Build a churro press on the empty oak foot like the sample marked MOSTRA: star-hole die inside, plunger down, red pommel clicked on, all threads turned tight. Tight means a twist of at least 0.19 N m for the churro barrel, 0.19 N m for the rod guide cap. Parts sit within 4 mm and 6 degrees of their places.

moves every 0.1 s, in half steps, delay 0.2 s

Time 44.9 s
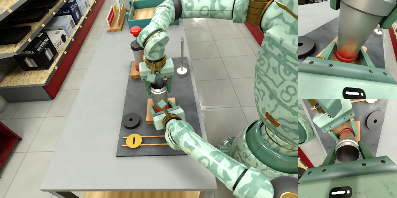C548 R492624369499600500400499504064e513577437 L491649370471537588595500531071e559615273

R500502500498524499500
hold
hold
R500502500498500499512
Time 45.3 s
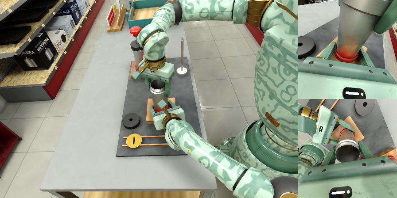C548 R492624369499600500413499550064e513580437 L491649370471537588595500531071e559615273

hold
hold
hold
R500500500500492500500
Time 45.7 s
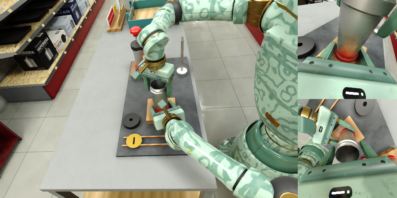C548 R492625369499600500414500550076e513580437 L491649370471537588595500531071e559615273

R500500500500456500500
R502498501500416500500
R502496501500396500500
R500498500500392500500
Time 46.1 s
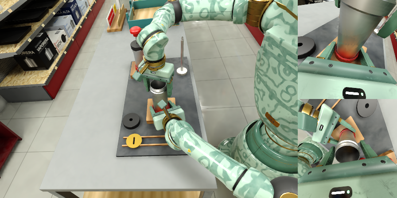C548 R492625369500600500407500538076e513580437 L491649370471537588595500531071e559615273

R500498500500392500500
R500498500500392500500
R500500500500394500500
R500500500500394500500
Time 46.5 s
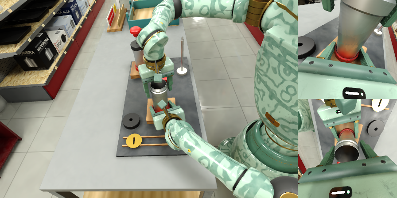C548 R492624369500600500408500460076e513575438 L491649370471537588595500531071e559615273

R502500501500392500500
R500498500498392499500
R499498502498394499500
R500500500500394500500
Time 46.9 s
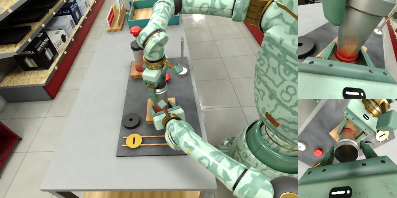C548 R492624369500600500466500406076e513571438 L491649370471537588595500531071e559615273

R502500501500392500500
R502498501500392500500
R500498500498394499500
R500500500498394499500
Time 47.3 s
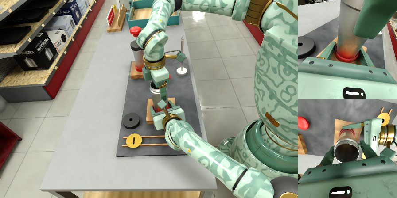C548 R492624369500600500544500410076e513567438 L491649370471537588595500531071e559615273

R500500500500392500500
R500498500499392502500
R500500500498392499500
R500500503500394500500
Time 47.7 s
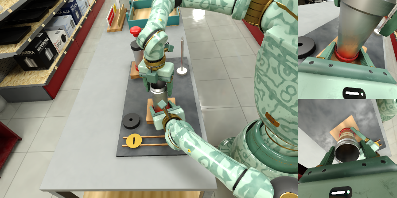C548 R492624369500600500595500470076e513564437 L491649370471537588595500531071e559615273

R500498500500394500500
R500498500500400500500
R500500500500438500500
R502500501500478500500
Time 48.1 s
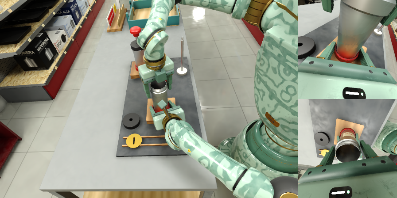C548 R492624369500600500588500548076e514561437 L491649370471537588595500531071e559615273

hold
R500500500500500500476
hold
hold
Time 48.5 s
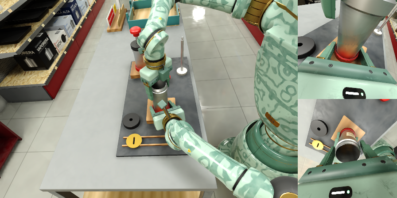C548 R492624369499600500571501571076e514560437 L491649370471537588595500531071e559615273

hold
R500498500500508500500
R500498500500546500500e500500500
R500500500500586500500
